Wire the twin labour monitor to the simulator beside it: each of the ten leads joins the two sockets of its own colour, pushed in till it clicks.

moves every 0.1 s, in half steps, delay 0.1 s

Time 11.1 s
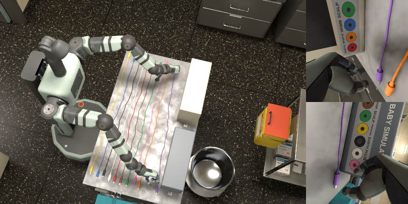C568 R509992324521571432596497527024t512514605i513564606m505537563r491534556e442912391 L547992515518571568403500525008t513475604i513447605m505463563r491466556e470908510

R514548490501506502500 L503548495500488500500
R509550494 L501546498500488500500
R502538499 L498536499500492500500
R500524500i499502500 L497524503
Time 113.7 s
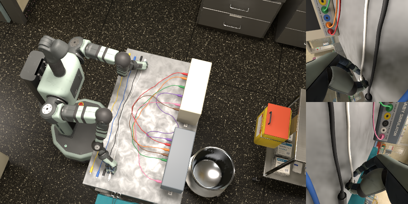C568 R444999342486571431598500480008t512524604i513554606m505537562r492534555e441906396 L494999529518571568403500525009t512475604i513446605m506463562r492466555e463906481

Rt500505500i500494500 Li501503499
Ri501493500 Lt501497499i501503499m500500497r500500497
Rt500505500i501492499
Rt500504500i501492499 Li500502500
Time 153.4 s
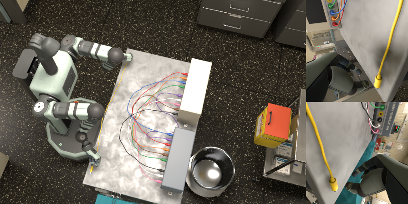C568 R420995351483570431597500476008t513525605i513554606m506536562r492534555e431905402 L468995539517571568403500525009t513476605i513446605m506464562r492467555e454905486

hold
R487510506500498500500 L490512503
R476522511500496500500 L483524507
R476532513500494500500 L485534506
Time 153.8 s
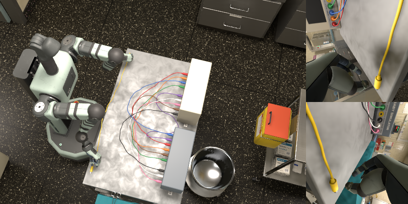C568 R420996351483570431597500476008t513525605i513554606m506536562r492534555e432907403 L468996539517571569403500525009t513476605i513446605m506464562r492467555e454907486

R484538510500494500500 L491536505
R491532505 L494530502
R496522501 L496520501
R496510499
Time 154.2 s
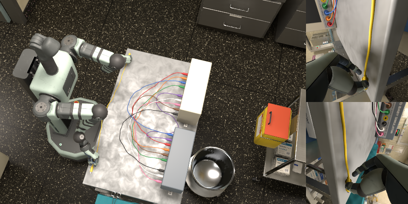C568 R417999353485571431598501480008t513525605i513554606m506536562r492534555e433922408 L466999540517571568403499525009t513476605i513446605m506464562r492467555e454918484

hold
R496500501
Rt500502500i500497500 L498500499t500498500i500502500
Rt500505500i500494500 Lt500495500i501505500
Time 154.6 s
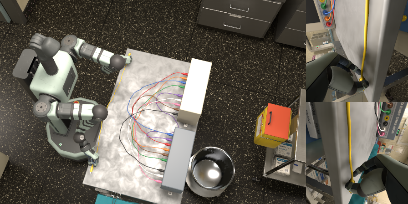C568 R417999353485570431598501480008t513525605i513554606m506536562r492534555e433923408 L466999540517571568403500525009t513476605i513446605m506464562r492467555e454919484

Li501505500
Rt500505500i501493500 Lt500495500i501506500
Rt500505500i501493500 Lt500495500i501506500
Rt500505500i501492499 Lt500495500i501507500
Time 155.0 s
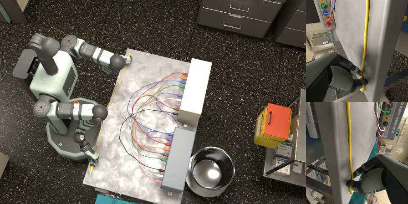C568 R417999353485570431598501480001t513530605i513550606m506536562r492534555e433923408 L467999540517571569403500525002t513471605i513449606m506464562r492467555e454919484

Rt500505500 Lt500495500i501508499
Rt500504499i501493498 Lt500498500i501506499
Rt501504498m500500498r500500498 Lt500496498i501507497m500500499r500500499
Rt501506498i502491497 Li501506498m500500498r500499498
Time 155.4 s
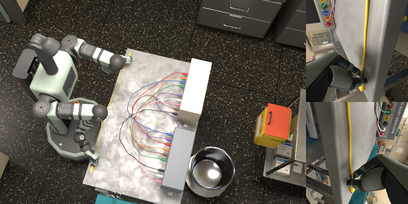C568 R417999353485570431598501480000t512531605i513547606m506536562r492534555e433923408 L467999539517571568403500525000t512469605i513452607m506464562r492467555e454919484

Rm500500498 Lt501495498r500500498
Rm500500498r500501498 Lt500493499i501508498m500500498r500500498
hold
hold
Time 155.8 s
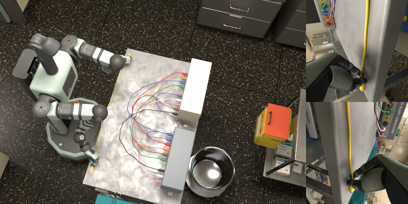C568 R417999353485570430598501480000t513531605i514546606m506536559r492534553e433923408 L466999539517571568403500525000t512469605i513453606m506464560r492466553e454919484

Lm500500498r500499499
R498500501 L496498501
R498490501 L498490501
R502480499 L502480499
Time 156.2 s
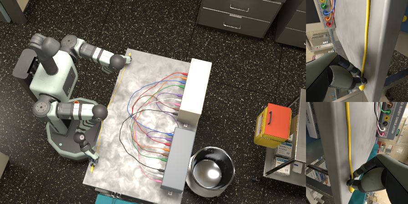C568 R417999353485570431598501479000t513531605i514546606m506536559r492535552e433923408 L466999540517571568403500525000t512469606i513453606m506464558r492465552e454919484

R512468497 L512470497
R517466495 L517466495
R512476497 L514474496
hold
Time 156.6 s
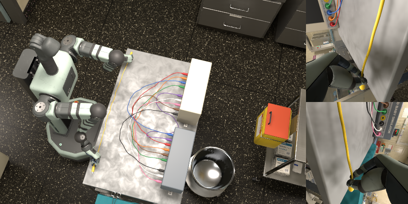C568 R420998352485570431598500480000t513531605i514546606m506536559r492535552e433913406 L469998539517571568403500525000t512469606i513453606m506464558r492465552e454909486

hold
hold
hold
B501500500
B508500500
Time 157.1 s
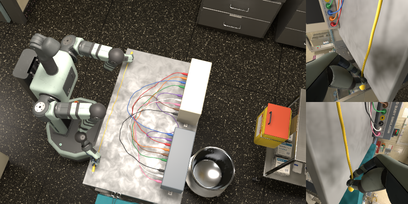C568 R420998352485570431598501480000t513531605i514546606m506536559r492535552e432911405 L470997539517571568403500525000t512469606i513453606m506464558r492465552e454906487

B519500500
B528500500
B528500500
B518500500
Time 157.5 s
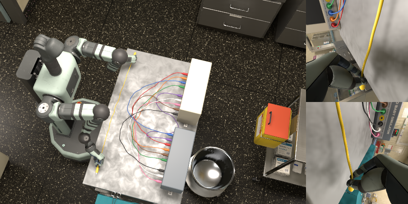C568 R428998350485570431598501480000t513531605i514546606m506536559r492535552e439910403 L478997537517571568403500525000t512469606i513453606m506464558r492465552e461906485

R494496502500500500500
hold
hold
hold
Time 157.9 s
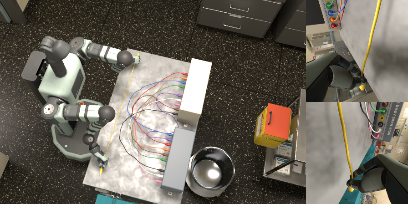C568 R431997349485570431598501480000t513531605i514546606m506536559r492535552e443910402 L480997536517571568403500525000t512469606i513453606m506464558r492465552e465907484

hold
hold
hold
hold
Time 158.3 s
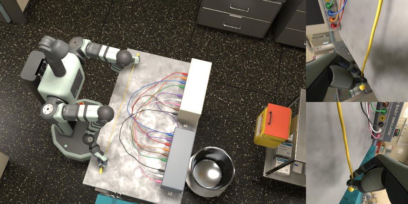C568 R431998349485570431598501479000t513531605i514546606m506536559r492535552e443910402 L481998536517571569403499525000t512469606i513453606m506464558r492465552e465906484

hold
hold
hold
R507486502500496500500 L506486492500504500500
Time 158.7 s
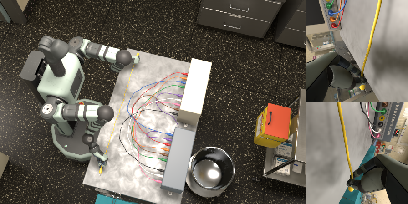C568 R431997349485570431598501480000t513531605i514546606m506536559r492535552e443910402 L480997536517571568403500525000t512469606i513453606m506464558r492465552e465906484

R518470504499488502500 L514470482500512500500
R535464505499476504500 L524466465502526501500
R550468507499466504500 L533470452503536503500
R554478508499464504500e455412440 L538478450502538501500e481428536
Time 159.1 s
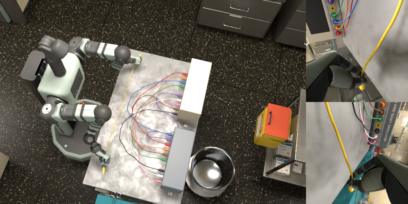C568 R437992350492570429600503492000t513531605i514546606m506536559r492535552e441901398 L485992531525570567407498537000t512469606i513453606m506464558r492465552e463898486

R550486507497466505500 L536486455502534501500e480444524
R548488508497468505500 L533490460502532501500e483454529
R548490510499468504500 L532490458502532501500e488458540
R553490511499466504500 L535492453502534501500e492470538
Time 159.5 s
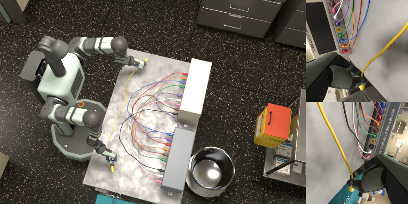C568 R447989351505568427599505512000t513531605i514546606m506536559r492535552e430884385 L493989523538569561417497556000t512469606i513453606m506464558r492465552e459885492

R556492510497464503500 L539494452501536504500e495484528
R565492509497460505500 L546494446501540504500e501496520
R577494510497454505500 L556496439502548501500
R586496510497448505500 L563498433502552501500
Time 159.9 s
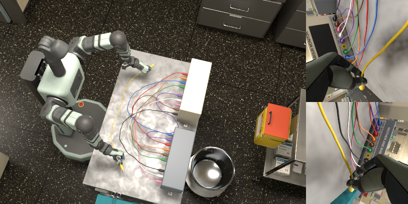C568 R462987352523567430591510539000t513531605i514546606m506536559r492535552e423879376 L504987511553569549437494577000t512469606i513453606m506464558r492465552e458881498

R587498508498446507500 L564498431503554503500
R586500506496446507500 L565500433505554503500
R585504506495448505500 L563504435504554501500
R584510504497448505500 L566508439502552501500
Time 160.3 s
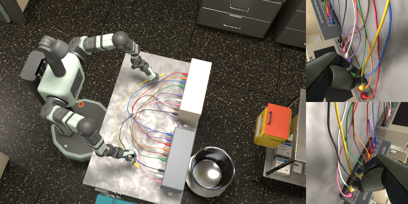C568 R482988354545567441570515570000t513531605i514546606m506536559r492535552e424883374 L518988496567569527472490595000t512469606i513453606m506464558r492465552e461885500

R583512502498450507500 L569510440502552501500
R581516501496452507500 L568514444502550501500
R572518499497456505500 L564518452502546501500
R557518497497464503500 L552518463502536501500
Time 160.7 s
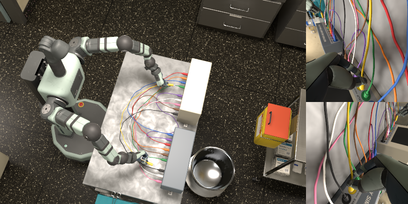C568 R500991355560569458540520590000t513531605i514546606m506536559r492535552e429894372 L533991483572570503509487599000t512469606i513453606m506464558r492465552e466895501

R545518496499476502500 L540516473502524501500
R531512500500486500500 L528510482500514500500
R520506499 L518506489
R512500499 L511502495
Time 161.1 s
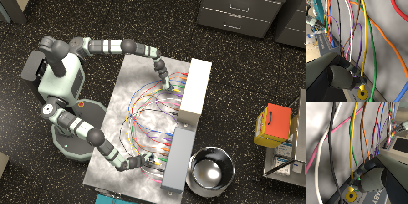C568 R509995354564570468525521595000t513531605i514546606m506536559r492535552e432907369 L541994477570571492525486596000t512469606i513453606m506464558r492465552e470907504

L504498499
hold
hold
hold
hold
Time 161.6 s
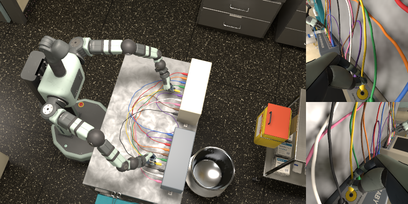C568 R511995354565569468525521595000t513531605i514546606m506536559r492535552e432909368 L542995476571570492525486596000t512469606i513453606m506464558r492465552e470910504

hold
hold
R497496503
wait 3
R501496498 L503494505
R503494495 L508492508
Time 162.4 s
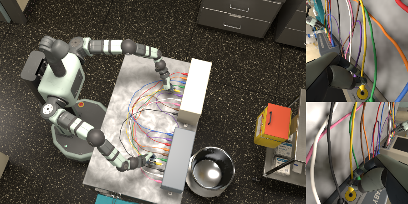C568 R510995354565569468525521595000t513531605i514546606m506536559r492535552e432908368 L542995476571570492525486596000t512469606i513453606m506464558r492465552e470909504

R504494493 L509494504
R504494493 L508498498
R505496497 L505498497
R506498500 L505498497
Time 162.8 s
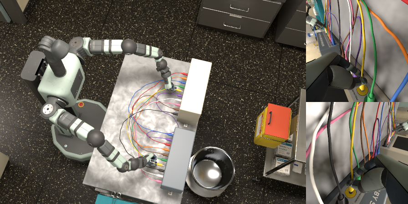C568 R512994353565569468525521595000t513531605i514546606m506536559r492535552e432910368 L544994477571570492525486596000t512469606i513453606m506464558r492465552e470911505

R507502502 L509500495499498496500
R509502502 L513500494498496494500
R513502501497504497500 L511500495499496496500
R515502502496506493500 L509498495
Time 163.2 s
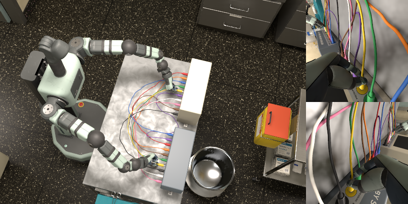C568 R514994353565569468524521595000t513531605i514546606m506536559r492535552e432912367 L547994476572569492524486596000t513469606i513454606m506464558r492465552e470913505

R511500503498504494500
hold
hold
hold
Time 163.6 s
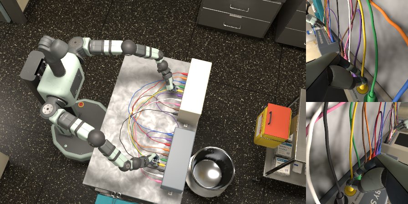C568 R515995353566567465528521594000t514531605i515546606m506536559r492535552e433913368 L547994475572569493523487596000t513469606i513454606m506464558r492465552e470914505

R514500496t499509497i500490497m500500499r500500499 L515498496t500490497i502510497r500500499
R524500496i501490497m500500498 L525498493i502511497m500499499
R526498495r500500498 L527498493m500499498r500500498
R525496493m500500498 L529494494
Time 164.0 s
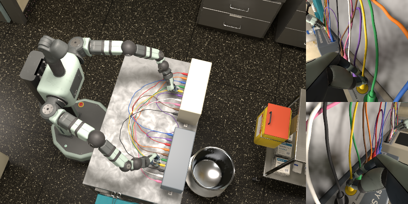C568 R517995353566567465528521594000t514530605i514546606m506536558r492535551e433915368 L548995475572569493523487596000t514469606i514454606m506464558r492465551e471916505

R527498493i501490497m500501498 L534496495
R531496492 L532500497m500500499
R530498490499502496500 L532500497
R528498490
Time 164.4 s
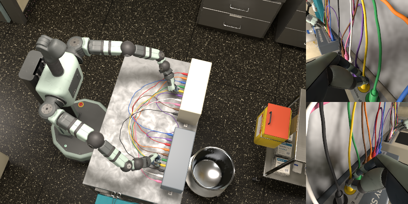C568 R518995353565568466527521594000t516529605i515545606m506537555r492535550e433920368 L549994474571570492524487596000t516470606i515455606m506463556r492465550e471920506

hold
hold
R517500493 L520504499
R507500496t498508498i500493498 L509504502t497491497i500507498
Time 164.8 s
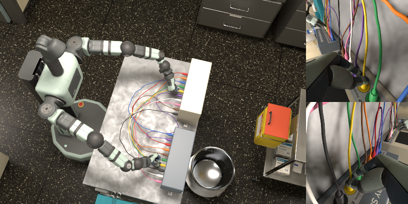C568 R518995353565568466528521594000t516529605i514544606m506537555r492535550e433920368 L549994474571570492524487596000t517470606i515455606m506463555r492465550e471920507

R501502498t499503499i500498499 L503504503t499497499i500502499
R496498499t501500500i501500500 L500500506t501500500i500499500
R486482502500502500500t501499500i501501500 L488484508499498498500t501500500
R472462505502506499500 L472464512500494500500t501501500i500499500
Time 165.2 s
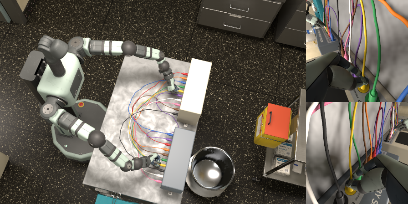C568 R518995353566567465528521594000t515528606i514545606m506537555r492535550e433915369 L549994474572569492523487596000t516471606i515455606m506463555r492465550e471916505

R458440511509516502500t501499500i500502500 L458440513495484505500i500499501
R448424520518526504500t500497500i499506501m500500501r500500501 L448426514492472510500t500503500i500494501m500500501r500500501
R450410524522536506500t498495499i498511500m500499504r500499503 L448412516490462515500t498504499i499491500m500501504r500501503
R459404524525542508500t498495499i498512500m500500505r500499504 L457404518489458520500t497505499i498491500m500500505r500501504
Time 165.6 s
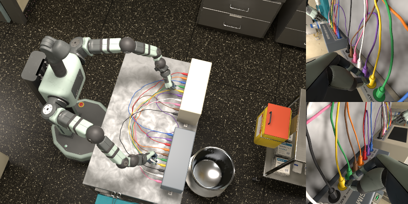C568 R512987354562569463536517592000t516528606i515543605m506537555r492535550e431898371 L544986476570571497515490598000t517472606i515456606m506463555r492465550e467898502

R473408522525540508500t498497499i499508499m500500505r500499504 L471410516489460520500t497503499i498493499m500500505r500501504
R484418519522534506500t498500500m500499503r500500503 L483420515490466515500t498501499r500500503
R493438512516524506500m500500502 L492440510492476510500i500499499
R496454509509516504500 L496454507496484507500m500500501
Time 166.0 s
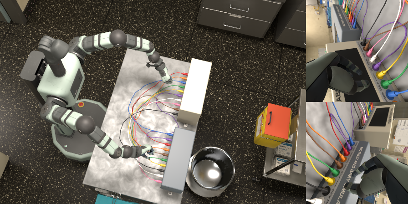C568 R504966359546579461562503579010t513523605i513554605m506537561r492533554e422878377 L536966481559580511484498599009t514476605i513446605m506463561r492467554e457879500

R497476505 L497476503497492505500t499500500
R499492502 L499492502i499500500
R498498501500500500500
hold
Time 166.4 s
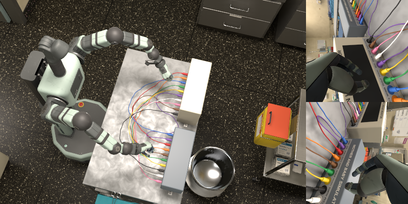C568 R504960360542582461567501574009t512524605i513554605m506537562r492534555e420874379 L535960482555582513476500597009t513476605i513446605m506463562r492466555e454875500

hold
hold
hold
hold
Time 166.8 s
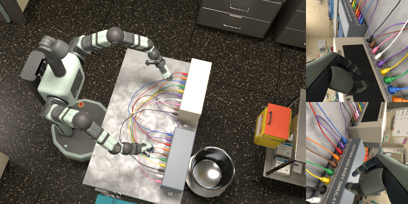C568 R504960360542582461567500574009t512524605i513554605m506537562r492534555e420874379 L536960482555582513477500597009t513476605i513446605m506463562r492466555e454875500

L498498501
hold
hold
hold
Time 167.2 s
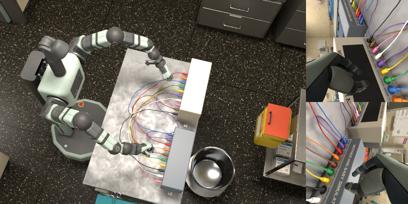C568 R504960360542582461567500574009t512524605i513554605m506537562r492534555e420874379 L536960482555582513477500597009t513476605i513446605m506463562r492466555e454875500

done
